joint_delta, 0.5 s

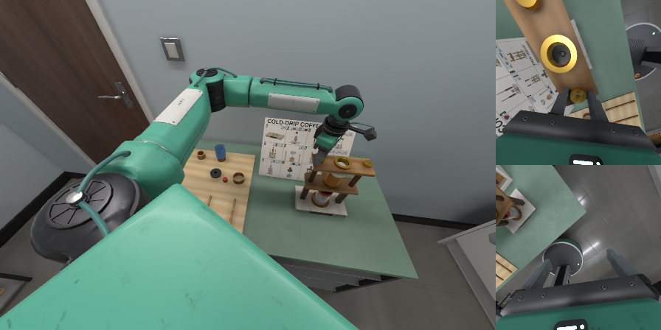R joints 110 64 -96 118 -77 96 -125, 487 -312 1148, 0 0 -100, 0 -100 0, 110. L joints 90 30 -90 97 90 -90 -28, 598 102 1038, 0 -1 -100, -100 7 0, 39. Torso joints 689. Base. Head 38 49. Camera 117 47 1477, 51 41 -76, 62 -78 0

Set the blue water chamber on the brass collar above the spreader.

L510501508502510488502505 B500500500
